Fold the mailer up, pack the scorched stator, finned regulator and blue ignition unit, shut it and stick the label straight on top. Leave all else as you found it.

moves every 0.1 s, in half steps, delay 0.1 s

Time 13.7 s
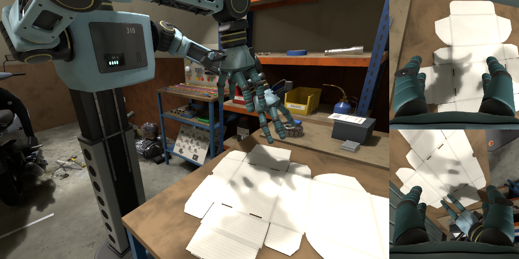C523 R526543380514599499450508586112t519434631i519566631m481566631r481434631e447476353 L561571395542582461440492420112t519566631i519434631m481434631r481566631e525530492

R520572439462366472500e471598443
R517568436454370472500e463598448
R512562431448374472500e457596454 Le501498496
R509558428443382475500e452590459
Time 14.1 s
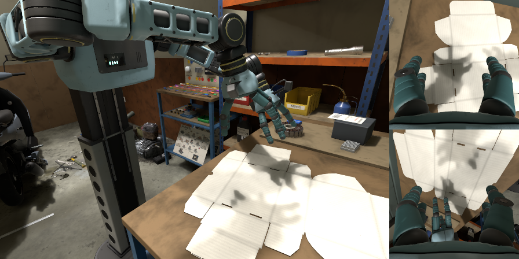C523 R531555370531595498407530522112t519434631i519566631m481566631r481434631e443492343 L561571395542582461440492420112t519566631i519434631m481434631r481566631e525529492

R503552426438392478500e451586467
R496546428435402481500e452580473
R493538433436414485500e450572479
R490532436439426488500e453558482
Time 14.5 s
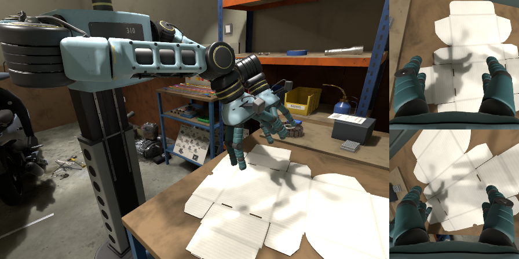C523 R532564359545589493418538457112t519434631i519566631m481566631r481434631e435507337 L561571395542582461440492420112t519566631i519434631m481434631r481566631e525529492

R487526444444438492500e458550488
R487522452452450494500e465536490
R487516465463464498500e473528494
R490510476473476498500e482520497
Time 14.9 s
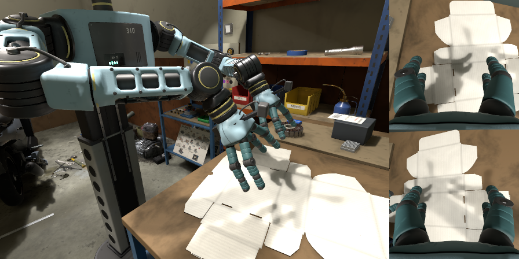C523 R531569348556581484451517415112t519434631i519566631m481566631r481434631e427516334 L561571395542582461440492420112t519566631i519434631m481434631r481566631e525529492

R493504488e492512500
Re498506501
R498498499
hold
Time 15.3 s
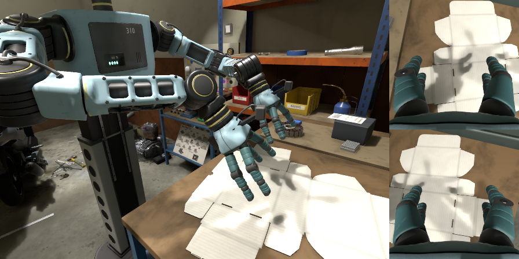C523 R530571344558579481460507408112t519434631i519566631m481566631r481434631e425518333 L561571395542582461440493420112t519566631i519434631m481434631r481566631e525529492

hold
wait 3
R495496503
hold
hold
